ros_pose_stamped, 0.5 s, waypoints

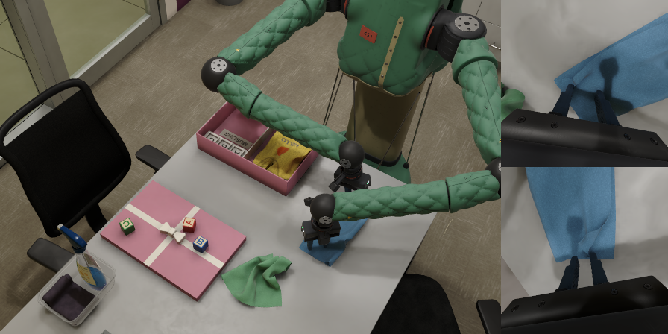R 594 180 794, 0 23 -97, 0 -97 -23, 22. L 806 163 777, 0 0 -100, -71 71 0, 40. Base. Camera 1670 473 2324, -51 -34 -79, -56 83 1
right_pose: {position: {x: 0.5937, y: 0.1797, z: 0.7944}, orientation: {x: -0.993, y: 0.001, z: -0.001, w: 0.115}}
right_gripper: {position: 0.0216}
left_pose: {position: {x: 0.8063, y: 0.1630, z: 0.7774}, orientation: {x: -0.382, y: 0.924, z: -0.002, w: 0.001}}
left_gripper: {position: 0.0401}
base: {forward: 0.0000, left: 0.0000, turn_left: 0.000}

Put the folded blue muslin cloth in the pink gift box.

right_pose: {position: {x: 0.5917, y: 0.1892, z: 0.8076}, orientation: {x: -0.997, y: 0.001, z: 0.000, w: 0.081}}
left_pose: {position: {x: 0.8040, y: 0.1673, z: 0.7882}, orientation: {x: -0.382, y: 0.924, z: 0.002, w: -0.003}}
base: {forward: -0.0001, left: -0.0002, turn_left: -0.001}
